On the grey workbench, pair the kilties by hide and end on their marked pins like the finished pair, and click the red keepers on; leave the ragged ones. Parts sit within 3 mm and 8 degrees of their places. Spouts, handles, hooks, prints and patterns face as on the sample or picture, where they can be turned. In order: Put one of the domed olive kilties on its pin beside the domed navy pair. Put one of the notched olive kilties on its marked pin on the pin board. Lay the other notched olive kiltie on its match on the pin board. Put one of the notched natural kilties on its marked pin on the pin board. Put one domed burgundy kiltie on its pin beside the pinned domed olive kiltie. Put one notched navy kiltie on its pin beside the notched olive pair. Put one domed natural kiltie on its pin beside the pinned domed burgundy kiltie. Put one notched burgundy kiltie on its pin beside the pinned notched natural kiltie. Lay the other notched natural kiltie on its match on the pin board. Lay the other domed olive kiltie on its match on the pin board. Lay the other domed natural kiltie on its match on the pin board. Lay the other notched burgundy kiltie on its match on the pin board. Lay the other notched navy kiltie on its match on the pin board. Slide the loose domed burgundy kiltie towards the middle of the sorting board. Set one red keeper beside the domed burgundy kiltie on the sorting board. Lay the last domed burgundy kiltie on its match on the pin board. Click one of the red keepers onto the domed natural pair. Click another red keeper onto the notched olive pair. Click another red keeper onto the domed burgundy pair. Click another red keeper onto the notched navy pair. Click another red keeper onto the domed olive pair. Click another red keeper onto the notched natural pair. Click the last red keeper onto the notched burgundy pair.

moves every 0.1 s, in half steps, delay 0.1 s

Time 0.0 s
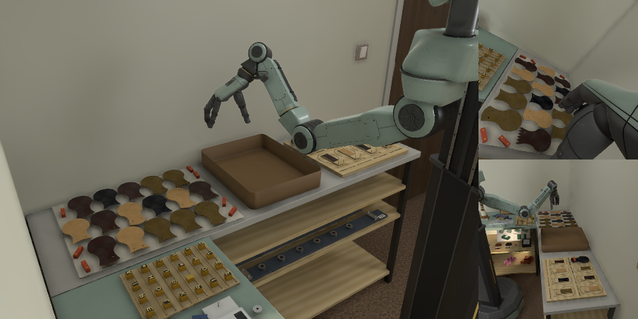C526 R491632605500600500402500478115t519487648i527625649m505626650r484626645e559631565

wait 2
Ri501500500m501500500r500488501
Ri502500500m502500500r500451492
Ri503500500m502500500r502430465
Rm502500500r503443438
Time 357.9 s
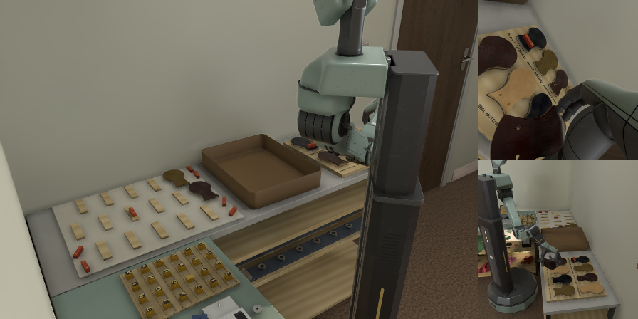C526 R654672677538592514445510583080t520506649i531607650m508602650r487549578e609654585

R507502496 B485500500
B495500502
B500500508
B501500516
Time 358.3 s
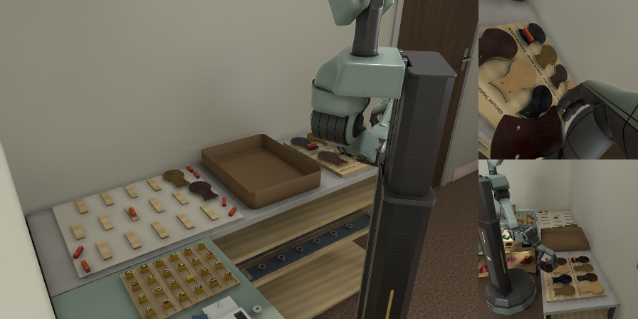C526 R660672676536592514444509583080t520506649i531607650m508602650r487549578e615654583

B500500524
R504500499 B500500532
B500500539
B500500545
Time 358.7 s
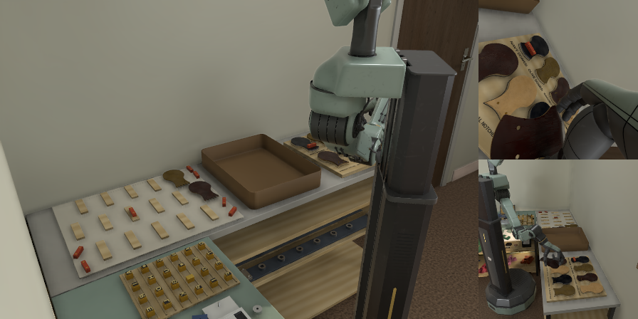C526 R646672681535592517438509578080t520506649i531607650m508602650r487549578e610654585

B500500550
R499498498 B500500555
B500500559
B500500562
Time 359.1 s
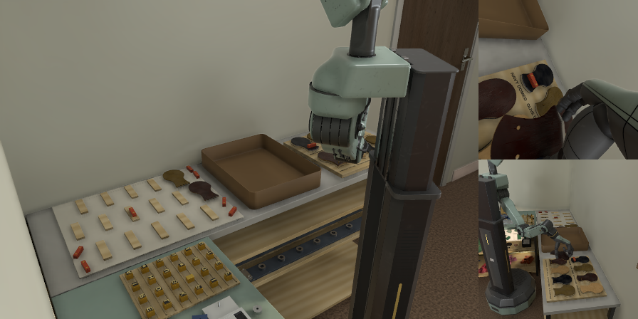C526 R617672689532592523426509567080t520506649i531607650m508602650r487549578e598654589

B500500564
B500500565
R500500500 B500500565
B500500564
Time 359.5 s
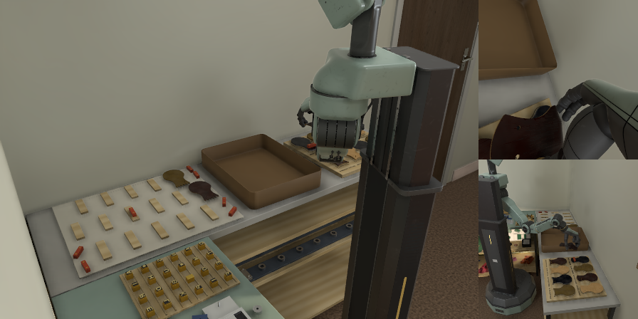C526 R580672692527592528414509551080t520506649i531607650m508602650r487549578e582654590

B500500562
B500500558
B500500554
B500500549
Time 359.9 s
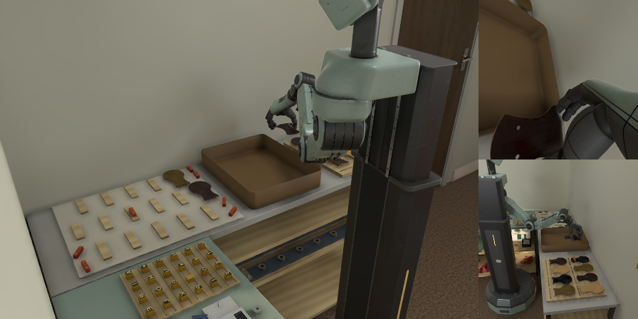C526 R550672689522592532407509535080t520506649i531607650m508602650r487549578e567654588

B500500543
R503500500 B500500536
B500500529
B500500522
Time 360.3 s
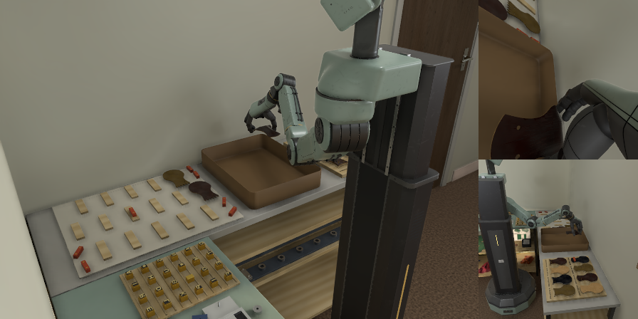C526 R526672683517592535403509522080t520506649i531607650m508602650r487549578e556654585

R503498500 B500500514
hold
B497500500
B490500499
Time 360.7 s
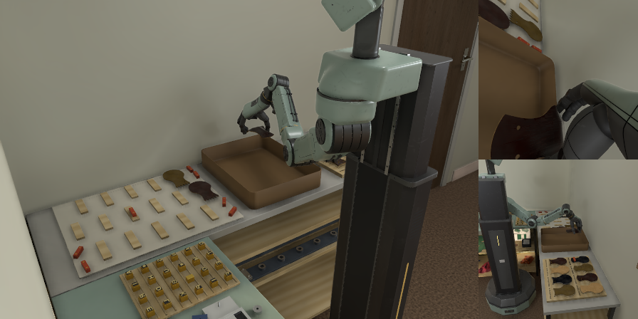C526 R518672680515592536402509518080t520506649i531607650m508602650r487549578e553654583

B483500500
B476500500
R504500502 B469500500
B463500500
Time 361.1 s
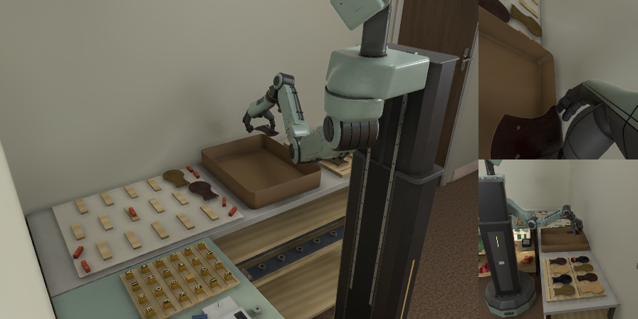C526 R526672684515592536402509518080t520506649i531607650m508602650r487549578e559654587

B457500500
B452500499
B448500499
B445500500
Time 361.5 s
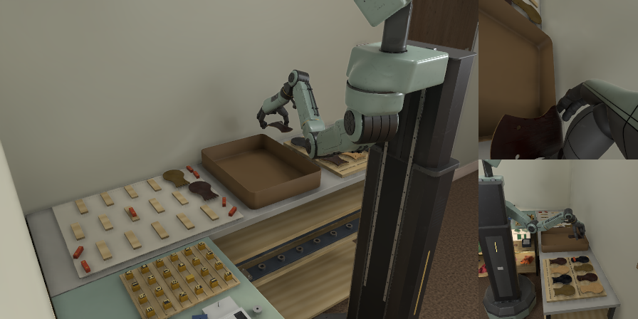C526 R543672695515592536402509518080t520506649i531607650m508602650r487549578e575654597

B442500500
B439500500
B438500500
B438500500
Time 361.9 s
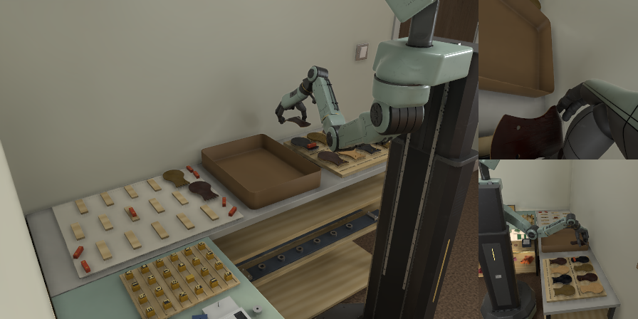C526 R565672709515592536402509518080t520506649i531607650m508602650r487549578e597654611

B439500500
B440500500
B443500500
B446500500
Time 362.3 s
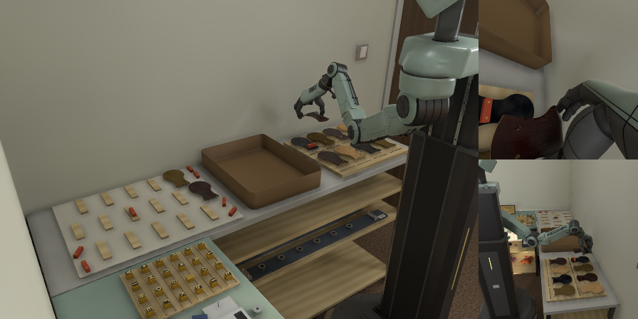C526 R588672724515592536402509518080t520506649i531607650m508602650r487549578e620654626

B450500500
B454500500
B460500500
B466500500
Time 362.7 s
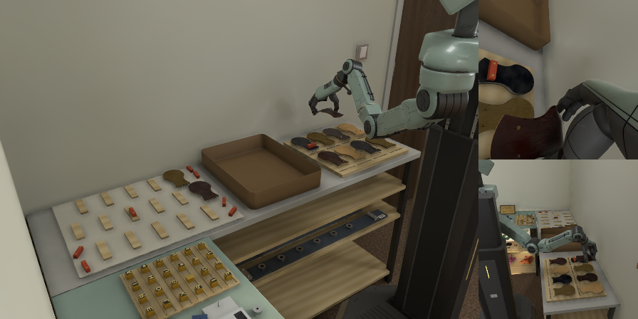C526 R607672736515592536402509518080t520506649i531607650m508602650r487549578e639654638

B472500499
B479500499
B487500500
B494500500
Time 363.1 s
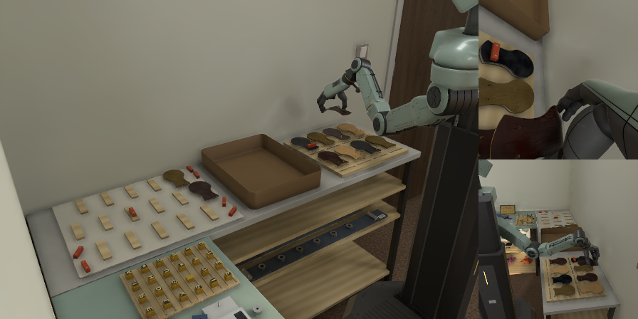C526 R617672742515592536402509518080t520506649i531607650m508602650r487549578e650654645

hold
hold
hold
hold
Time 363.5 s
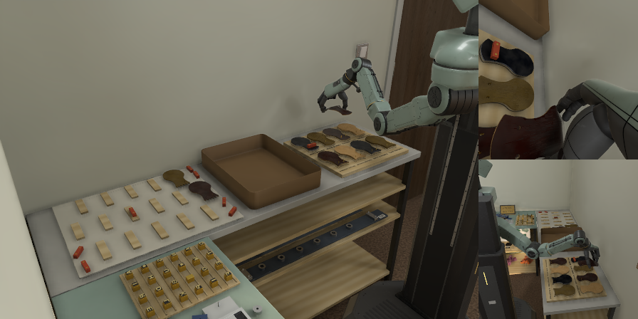C526 R617672742515592536402509518080t520506649i531607650m508602650r487549578e652654646

R505520503503500503500
R510542505507500505500
R508564503508500506500
R506576500509500508500
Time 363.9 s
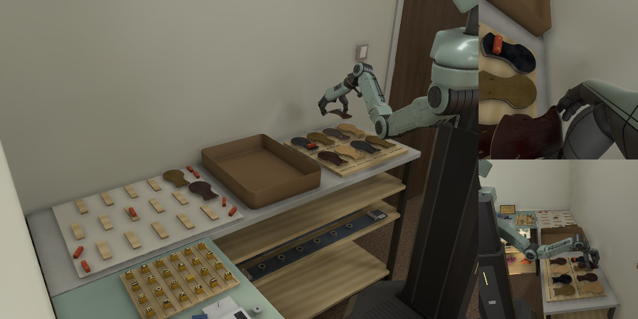C526 R618678743513591539402506518080t520506649i531607650m508602650r487549578e653657644

R503580497509500508500
R502572499508500506500
R500554500
R502538499
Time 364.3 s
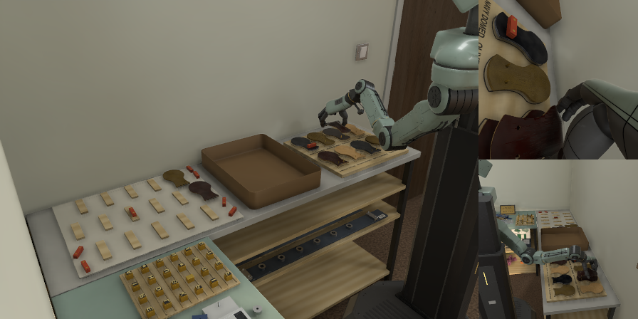C526 R619693743509590543402500519080t520506649i531607650m508602650r487549578e656666636

R502518499
hold
R500498500
hold
hold
